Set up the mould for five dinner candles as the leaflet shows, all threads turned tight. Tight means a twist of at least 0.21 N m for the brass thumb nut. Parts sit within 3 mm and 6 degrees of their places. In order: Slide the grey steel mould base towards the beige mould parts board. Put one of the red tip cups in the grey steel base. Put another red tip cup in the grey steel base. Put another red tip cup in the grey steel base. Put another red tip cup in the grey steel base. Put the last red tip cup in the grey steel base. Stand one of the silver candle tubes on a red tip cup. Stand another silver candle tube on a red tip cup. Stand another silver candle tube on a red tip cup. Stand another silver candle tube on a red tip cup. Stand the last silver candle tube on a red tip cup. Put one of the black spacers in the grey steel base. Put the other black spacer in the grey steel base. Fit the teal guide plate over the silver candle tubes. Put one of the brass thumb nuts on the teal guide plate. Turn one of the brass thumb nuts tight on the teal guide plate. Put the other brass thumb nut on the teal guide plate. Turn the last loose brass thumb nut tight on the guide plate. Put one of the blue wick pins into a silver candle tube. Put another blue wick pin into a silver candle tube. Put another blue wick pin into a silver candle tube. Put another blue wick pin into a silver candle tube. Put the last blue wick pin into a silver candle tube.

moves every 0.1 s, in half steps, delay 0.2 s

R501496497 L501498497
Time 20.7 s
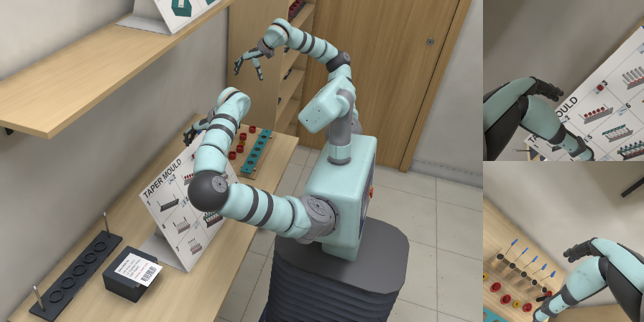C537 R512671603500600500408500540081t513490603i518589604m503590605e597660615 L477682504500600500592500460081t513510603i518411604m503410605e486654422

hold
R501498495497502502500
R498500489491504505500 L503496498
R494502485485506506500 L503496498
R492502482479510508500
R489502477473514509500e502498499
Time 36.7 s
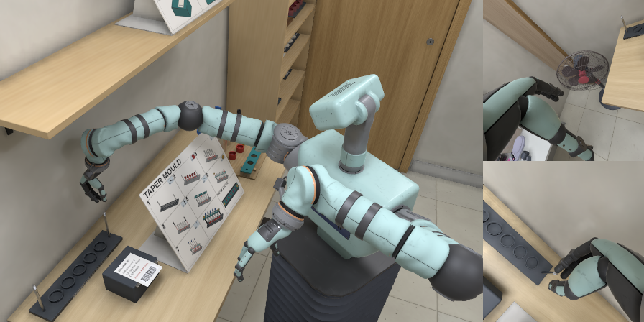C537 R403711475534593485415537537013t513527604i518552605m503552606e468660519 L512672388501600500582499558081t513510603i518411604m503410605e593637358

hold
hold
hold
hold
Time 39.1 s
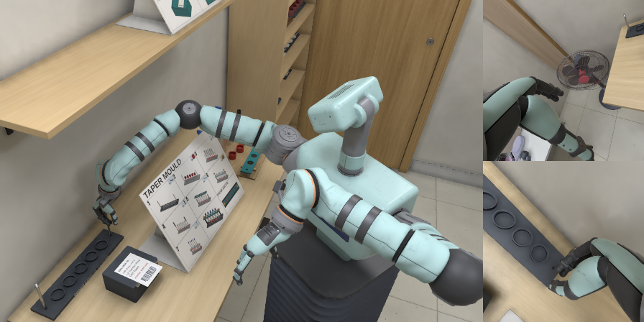C537 R407741482535593486414537535014t513527604i518552605m507554606e468666531 L512672386501600501582499558081t513510603i518411604m503410605e593636358

R528498583
R526498579m496496498
R528498578
R528498577m496497499
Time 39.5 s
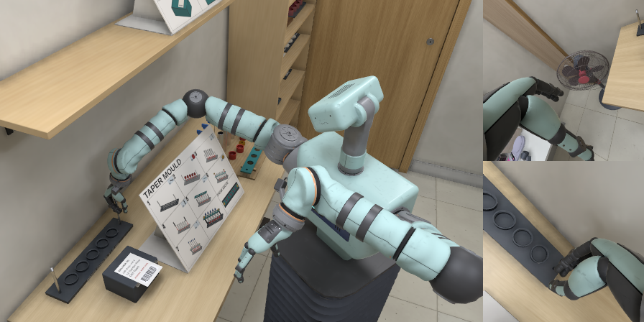C537 R412741496534593485414537535013t513527604i518552605m506553605e473664543 L513672388501600500582499557081t513510603i518411604m503410605e593636359

R529498579m496497499
R528498580
R528498580
R529498579m496498500
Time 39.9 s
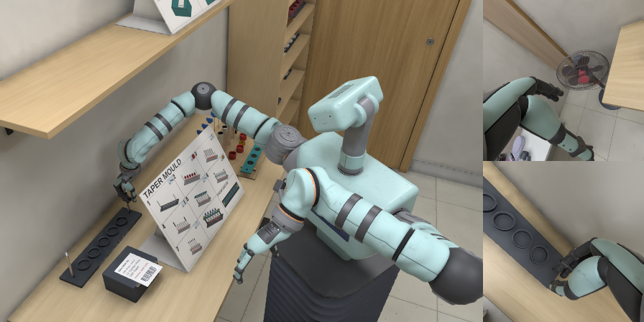C537 R417741509534593485414537535012t513527604i518552605m504551605e479664554 L512672387501600500582499557081t513510603i518411604m503410605e593636358

R531498580m496499500
R529498579m497500500
R528498577m497501500
R529498579m497502501
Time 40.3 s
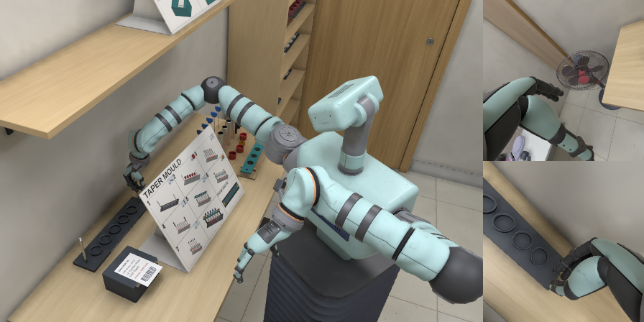C537 R423741524535593485414538535011t513527604i518552605m503549604e487664563 L512672387501600500582499558081t513510603i518411604m503410605e593636358

R531496580m497503501
R531496580m497504501
R529498576m498504501
R526498573
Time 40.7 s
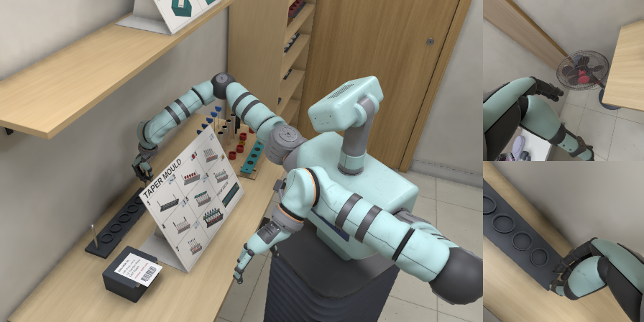C537 R427740536535593485414538536011t513527604i518552605m502550605e495664571 L512672387501600500582499557081t513510603i518411604m503410605e593636358

R525498566m498504501
R522500561e527506518
R519500552m498504501
R516500547
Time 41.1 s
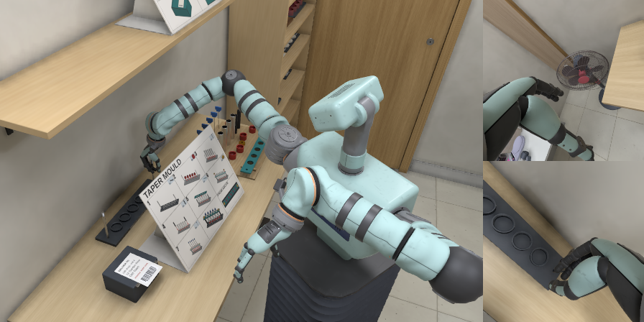C537 R431740548534593485414537535012t513527604i518552605m503552605e502664576 L512672387501600500582499558081t513510603i518411604m503410605e593637358

R513500538
hold
hold
hold
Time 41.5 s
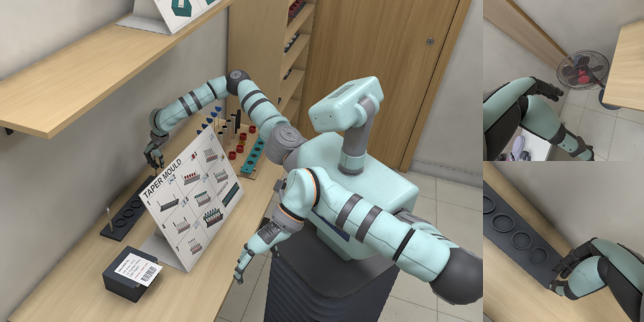C537 R433740552535593486414537535013t513527604i518552605m504553605e504665577 L513672387501600500582499558081t513510603i518411604m503410605e593637358

hold
Rm497502500
hold
hold
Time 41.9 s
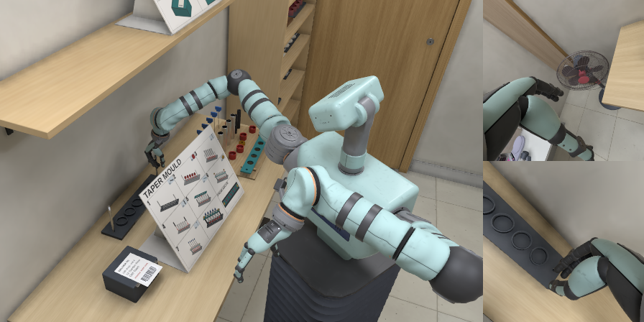C537 R433740553535593486414537536013t513527604i518552605m503553605e504665577 L513672388501600500582499557081t513510603i518411604m503410605e593637358

Rm498502501
hold
hold
hold
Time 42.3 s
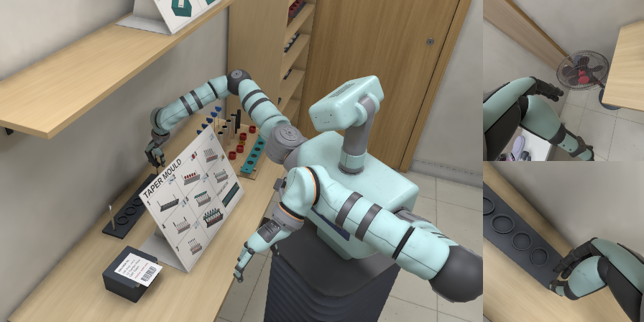C537 R433740554535593486415537536013t513527604i518552605m503553605e504665577 L513672388501600500582499557081t513510603i518411604m503410605e593637358

Rm499501501
hold
hold
hold
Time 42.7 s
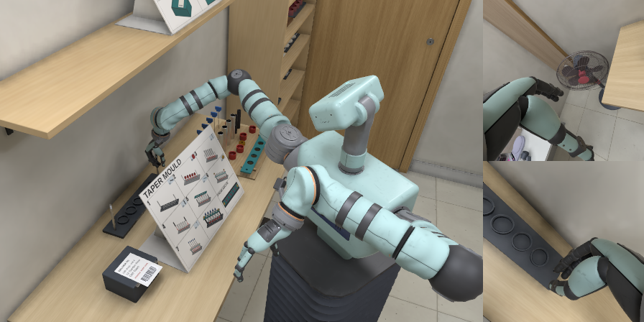C537 R433740554535593486415537537013t513527604i518552605m502553606e504665577 L513672388501600500582499557081t513510603i518411604m503410605e593637358

hold
Rm500501500
R506498506
R509498514500500500500
R512498525500498500500m500501500
R517498537500498500500
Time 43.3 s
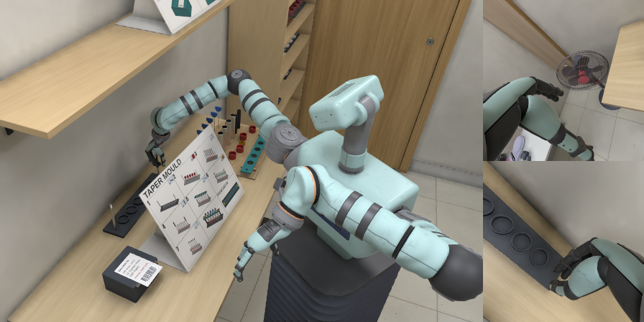C537 R433741555535593486415537537013t513527604i518552605m503552606e505665578 L512672388501600500582499557081t513510603i518411604m503410605e593637358

R522498552501498499500m499501500
R528498569501498499500m499501500
R532500582501498499500m498500499
R532500587501498499500m497499499e533510515
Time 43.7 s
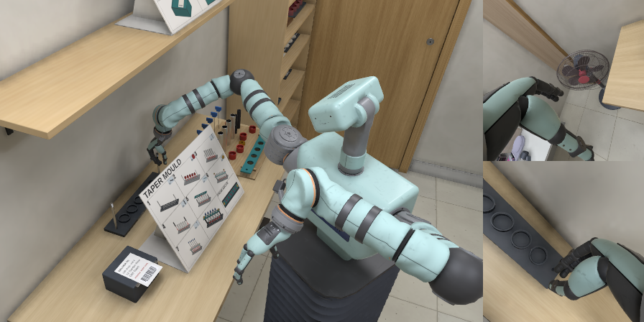C537 R435740559535593487413538533013t513527604i518552605m506553606e510665580 L512672386501600501582499558081t513510603i518411604m503410605e593637358

R530500586501500499500m496498499
R529500582501502499500m495497499
R529500582m495496499
R531500580m496495499
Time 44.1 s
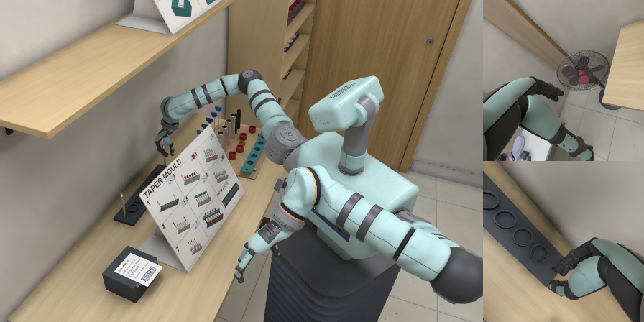C537 R441740574536593488412538528014t513527604i518552605m506555606e517667583 L513672388500600500582499557081t513510603i518411604m503410605e593637358

R531500580
R533500583e523512508
R535500585m496496499e521512507
R533500583e516508504
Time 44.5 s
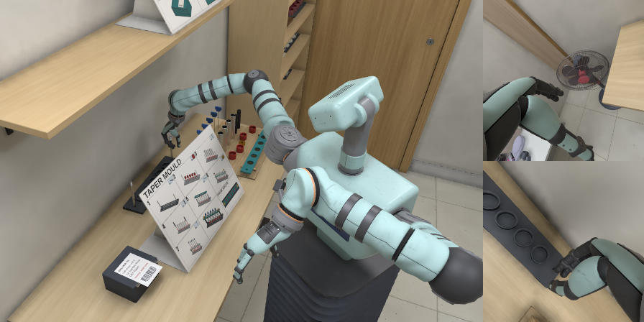C537 R445740588536592488412538528013t513527604i518552605m505552605e522669585 L512672387501600501582499558081t513510603i518411604m503410605e593637358

R533500583e513512504
R531498580
R532498582
R533498580m497500500
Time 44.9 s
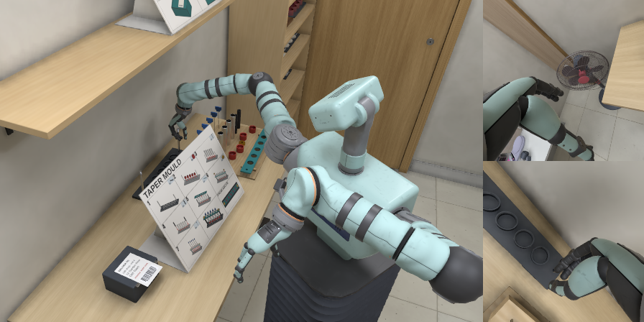C537 R451740604536592488412538528011t513527604i518552605m503550605e525672586 L512672387501600500582499557081t513510603i518411604m503410605e593637358

R533498580m497501500
R533498580
R530500575m498502500
R529500568
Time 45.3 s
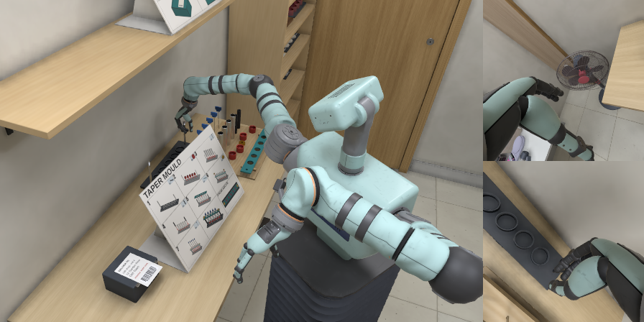C537 R455740616536592488412538528012t513527604i518552605m503550605e525675587 L512672387501600500582499558081t513510603i518411604m503410605e593637358

R526498559m498503501
R523500551
R520500539
Rm497502501
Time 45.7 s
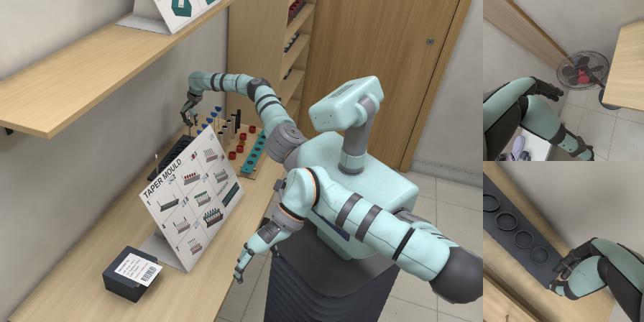C537 R458740626536593488412538528012t513527604i518552605m503551605e522677586 L512672387501600500582499558081t513510603i518411604m503410605e593637358

hold
Rm497501500
R510500515
hold
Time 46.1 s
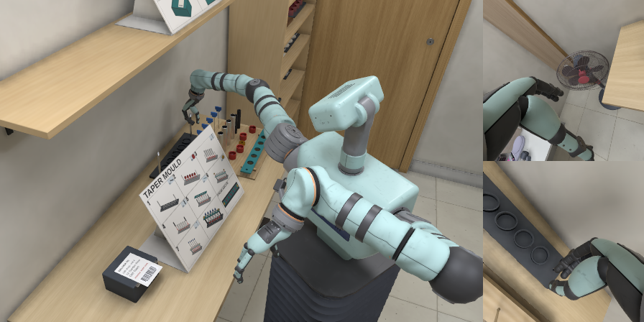C537 R459740629536593488412538529013t513527604i518552605m503553606e522678586 L513672388501600500582499557081t513510603i518411604m503410605e593637358

hold
Rm498501500
hold
hold
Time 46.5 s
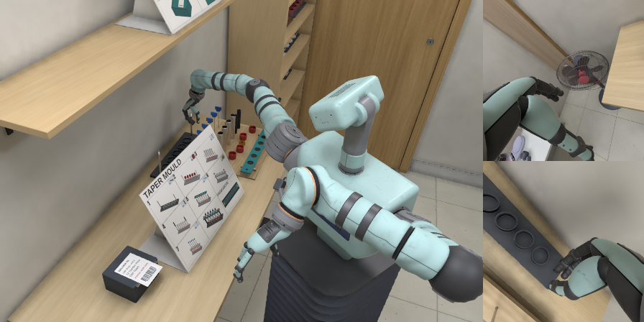C537 R460740629536593488412538529013t513527604i518552605m502552605e522678586 L512672388501600500582499557081t513510603i518411604m503410605e593637358

hold
Rm499501501
hold
hold
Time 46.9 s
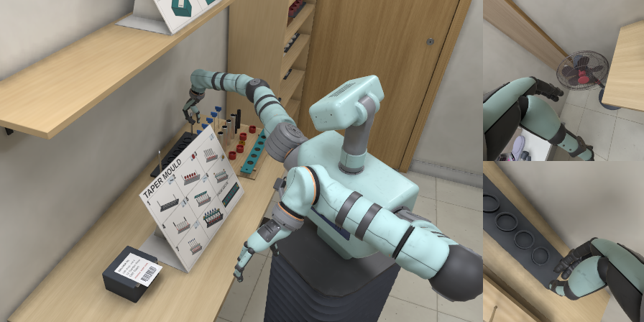C537 R460740630536593488412538530013t513527604i518552605m502552605e522678586 L512672388501600500582499557081t513510603i518411604m503410605e593637358

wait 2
Rm500501500
R504498501
R501498493
R498496482
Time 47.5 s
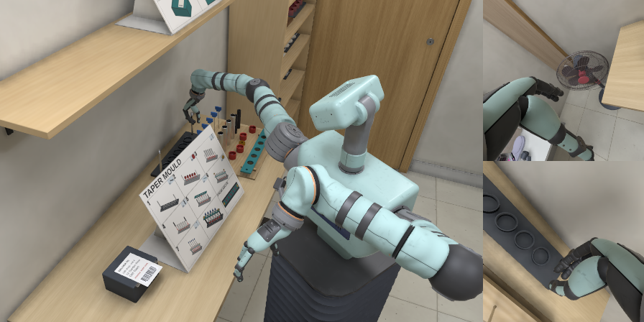C537 R460740630536592488413538530013t513527604i518552605m502552605e522678586 L512672388501600500582499557081t513510603i518411604m503410605e593637358

R496496476m501500500
R496492479m501499500
R498478487
R500460494t500497500i500503500m501502500
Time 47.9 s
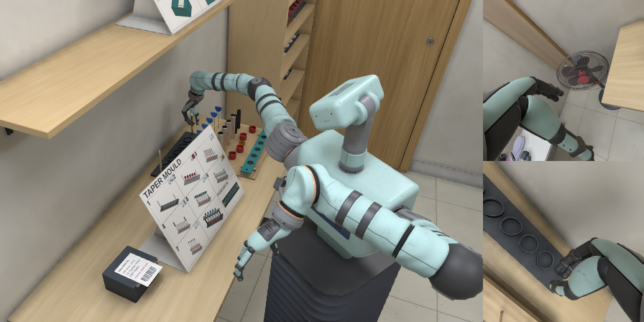C537 R459740626536592488413538531013t513527604i518552605m503553605e523676586 L513672388501600500582499557081t513510603i518411604m503410605e593637358

R504442499t500491500i500509500m500508500
R504430499t500486500i500514500m500514500
R504434499
R503448500m500507500
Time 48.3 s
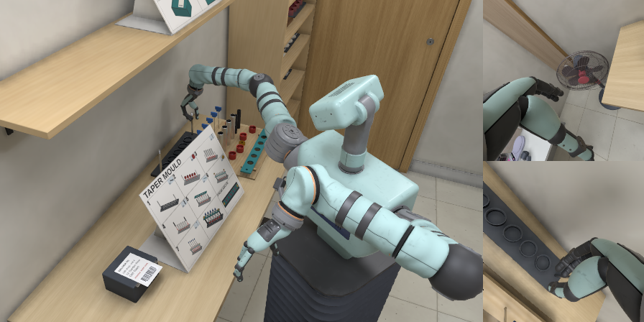C537 R459729625536593488413538531027t513520604i518559606m503559605e525671586 L513672388501600500582499558081t513510603i518411604m503410605e593637358

R501472499
hold
R503496500
hold
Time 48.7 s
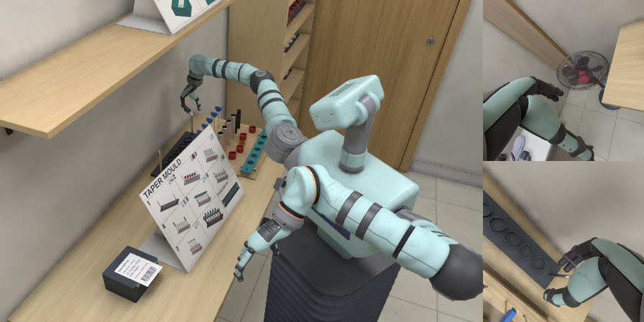C537 R458723625536592488413538531041t513513604i518566605m503566606e525669586 L513672388501600500582499558081t513510603i518411604m503410605e593637358

hold
R503496497
R501496496 B499499500
R500496492 B498498500
R500498492 B497498499
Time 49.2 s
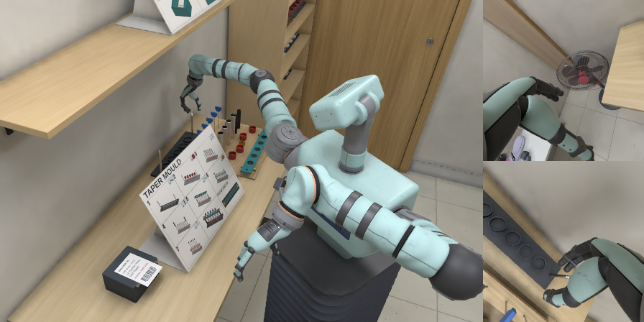C537 R458722625536592488413538531041t513513604i518566605m503566606e525669586 L513672388501600500582499557081t513510603i518411604m503410605e593637358

R498498490 B496497499
R498496487 B495496499
R496496484 B495496499
R494496483 B494496498
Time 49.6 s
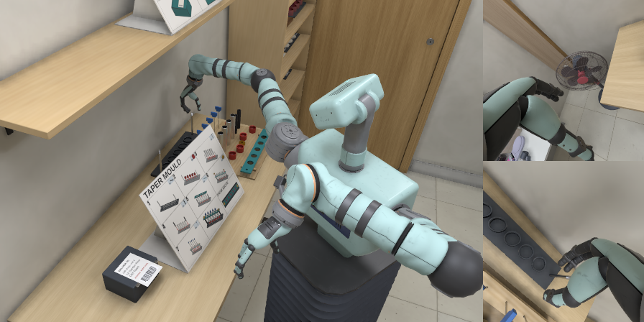C537 R458722625536592488413538531041t513513604i518566605m503566606e526668588 L513672391501600500582499557081t513510603i518411604m503410605e593637361

R493496479 B493495498
R494496477499498501500 B492494498
R493496476 B492494498
R492496476e500502500 B492493498
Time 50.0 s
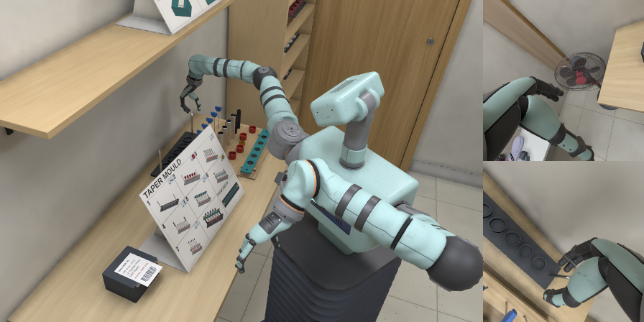C537 R458722625536592488413538531041t513513604i518566605m503566606e528667592 L514672394501600500582499557081t513510603i518411604m503410605e594637364

R490496473e500502500 B491493498
R488498469500498500500e497498500 B490492497
R489496468e499496499 B489492497
R489496471 B489492497
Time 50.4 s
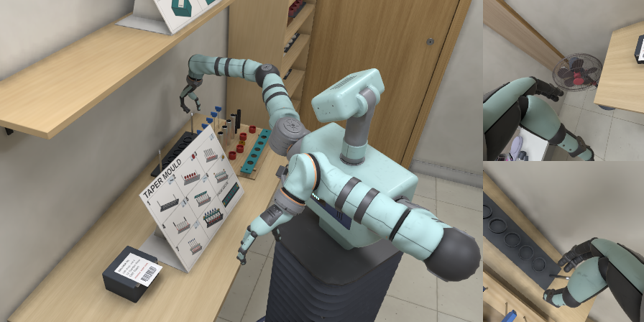C537 R458722625536592488413538531041t513513604i518566605m503566606e531667597 L515672401501600500583499556081t513510603i518411604m503410605e594637369

R489496468 B489491497
R488496464500498500500 B488491497
R485496464 B487491497
R486496465 B487490497
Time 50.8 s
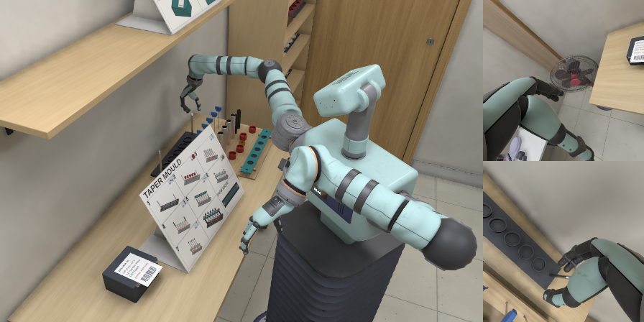C537 R458722625536592488413538531041t513513604i518566605m503566606e533666603 L516672407501600500583499555081t513510603i518411604m503410605e595637375

R487496464499498501500 B488490497
R486496462 B487490497
R484496461 B487490496
R486496462500498500500 B487490496
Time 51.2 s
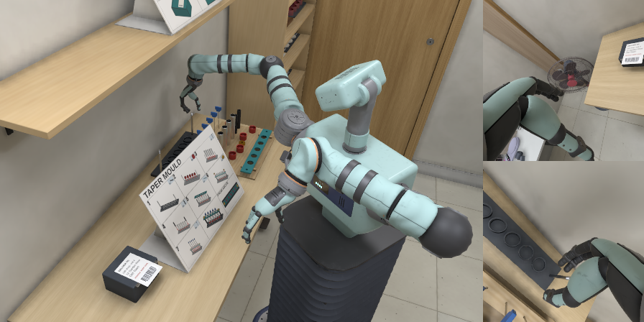C537 R458722625536593488413538530041t513513604i518566605m503566606e535665610 L517672415501600500584499555081t513510603i518411604m503410605e597637382

R485496462 B487490497
R485496463 B487490497
R487496461 B487490496
R485496460500498500500 B487490496
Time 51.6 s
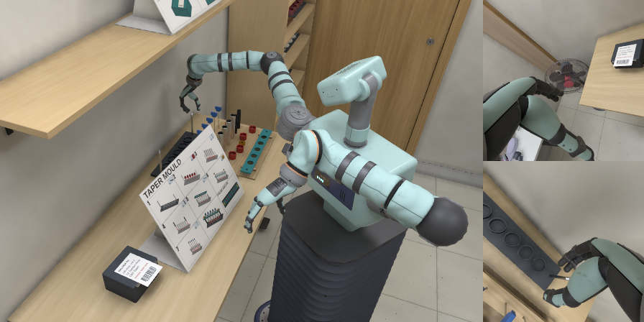C537 R458722625536592488413538531041t513513604i518566605m503566606e535663617 L519672422501600500584499554081t513510603i518411604m503410605e598637389

R485496463e484504497 B487490497
R486496464 B487490497
R486496464500498500500 B487490497
R488496465 B488491497
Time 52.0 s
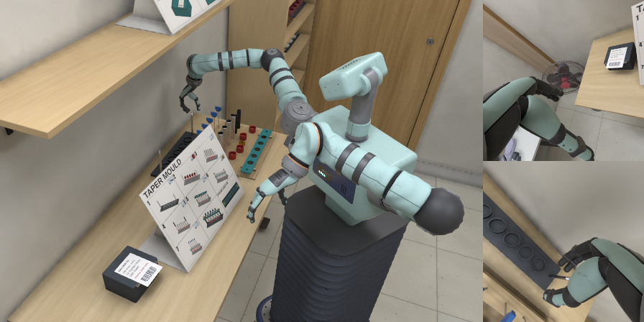C537 R458722625536592488413538531041t513513604i518566605m503566606e536663624 L521672430501600500585499553081t513510603i518411604m503410605e599637396

R488496465 B488491497
R488496465 B489491497
R489496470 B489492497
R489496470499498502500 B490492497
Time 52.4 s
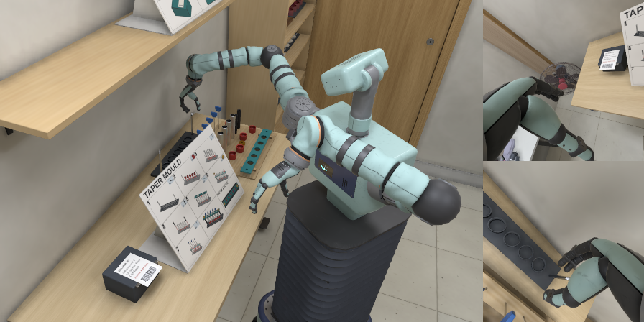C537 R458722625536592488413538531041t513513604i518566605m503566606e536663629 L522672437501600500585500552081t513510603i518411604m503410605e600637402

R491496471 B490492498
R491496474 B491493498
R491496474500498500500 B491494498
R492496475 B492494498
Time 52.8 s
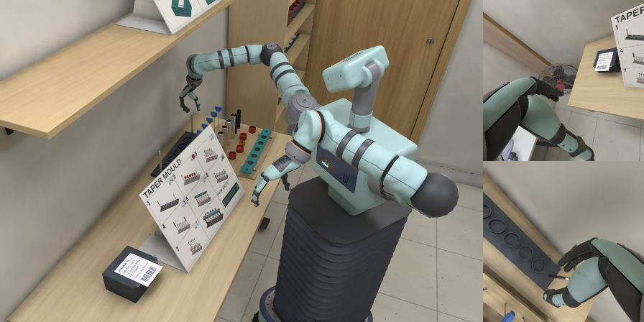C537 R458722625536593487413538531041t513513604i518566605m503566606e535662634 L524672444501600500586500551081t513510603i518411604m503410605e602637407

R494496479 B493494498
R494496482 B494495498
R494496482 B494496498
R497496485 B495496499
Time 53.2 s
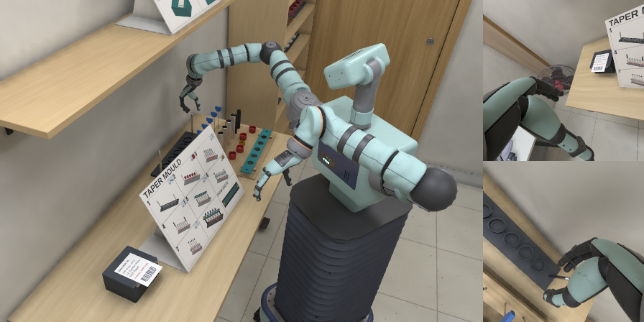C537 R458722625536592488413538531041t513513604i518566605m503566606e535662637 L525672447501600500586500551081t513510603i518411604m503410605e602637411

R497496487 B496496499
R498496490 B496497499
R499498492
R502496494 B498499500
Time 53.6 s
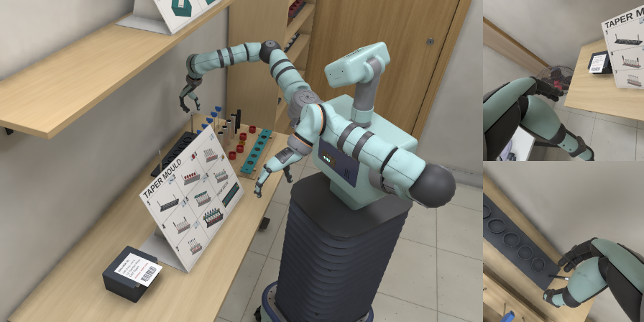C537 R457723626536592487413538531041t513513604i518566605m503566606e535662639 L525672450501600500586499550081t513510603i518411604m503410605e603637414

hold
R503496497
hold
hold
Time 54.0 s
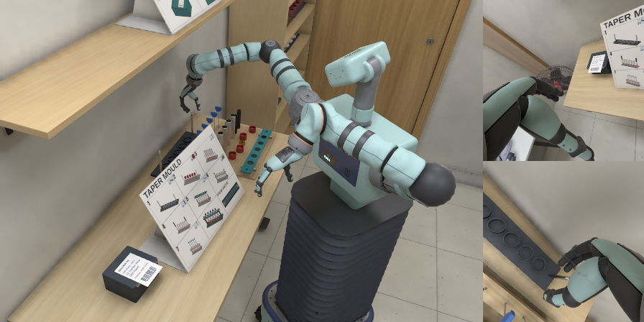C537 R458722625536593487413538531041t513513604i518566605m503566606e535662639 L526672450501600500586500550081t513510603i518411604m503410605e603637414

hold
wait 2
L504494498
R503498500e496494499 L504490498e500492503
Re494488498 L504486501e502486504
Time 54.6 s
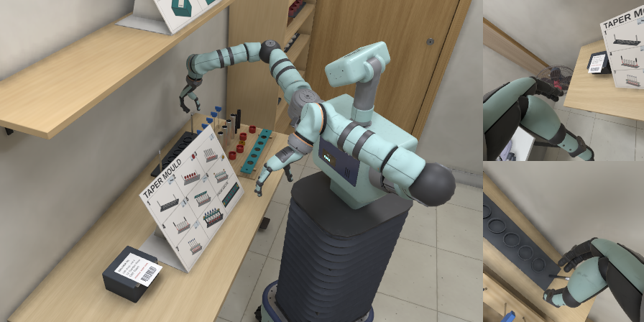C537 R458723625536592487413538531041t513513604i518566605m503566606e535662639 L526672450501600500586500550081t513510603i518411604m503410605e603637414

Re493484499 L504482501e502482504
Re493480499 L506478499e502478504
R503498497e491476498 L506472499e503472505
Re490474497 L503470500e503470505
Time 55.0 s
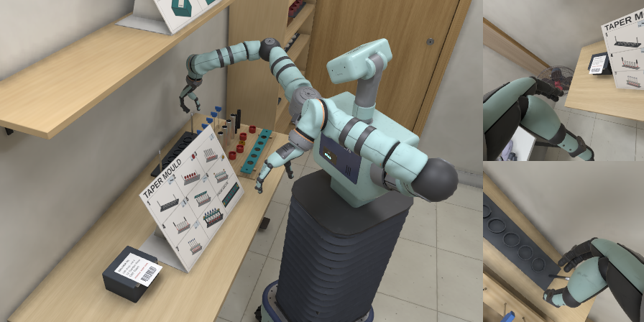C537 R458723625536592487413538531041t513513604i518566605m503566606e534659639 L526668451501600500586500550081t513510603i518411604m503410605e604632415

Re490470497 L501468498e503468505
Re490468497 L503464497e503464505
Re487466497 L504460498e503462505
Re485464496 L504460501e503460505
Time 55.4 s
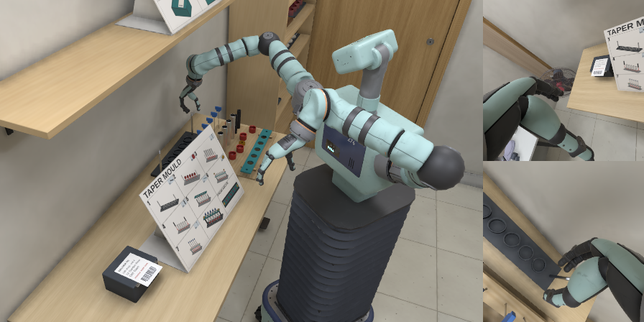C537 R458723625536592487413538531041t513513604i518566605m503566606e532652639 L526661450501600500586500550081t513510603i518411604m503410605e606625416

Re485464493 L503458500e502460507
Re485466493 L503456500e502460507
Re485468493 L503456497e503460505
Re485468493 L503458497e502460504
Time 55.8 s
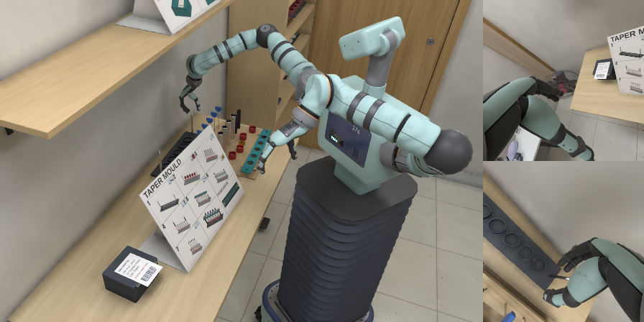C537 R458723625536592487413538531041t513513604i518566605m503566606e529644638 L526651451501600500586500550081t513510603i518411604m503410605e606616418

Re484466492 L503458500e502458504
Re482466490 L503456500e502458504
R503496500e482468490 L504458498e502458504
Re482470490 L504462498e500460503
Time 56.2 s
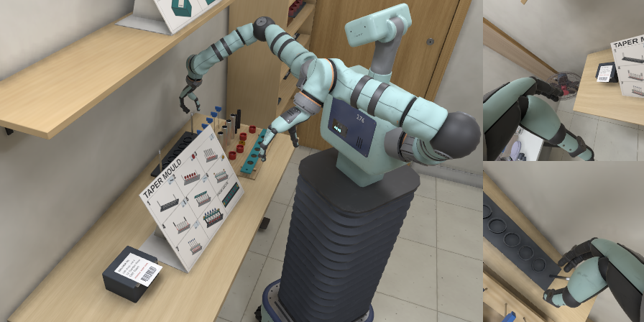C537 R457723625536592487413538531041t513513604i518566605m503566606e526637636 L526641451501600500586499550081t513510603i518411604m503410605e607606419

R503496500e481470489 L501464498e499460502
Re482472488 L501466498e499460502
Re483476489 L504470498e500466500
Re486482491 L504474498e500474500
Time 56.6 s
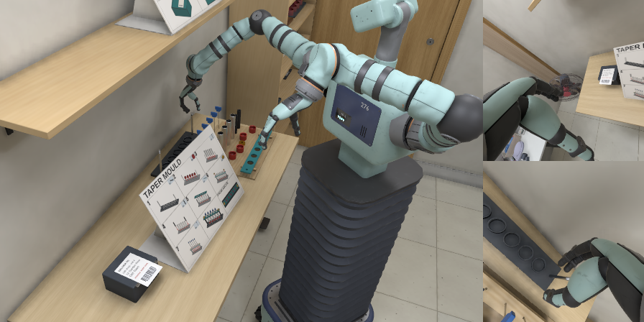C537 R458723625536592487413538531041t513513604i518566605m503566606e522630634 L526634451501600500586500550081t513510603i518411604m503410605e607597419

R504496498e491488492 L504476498e499480502
Re494492495 L504480498e499484502
L503484500e499488502
R501492498 L503488500e499492502
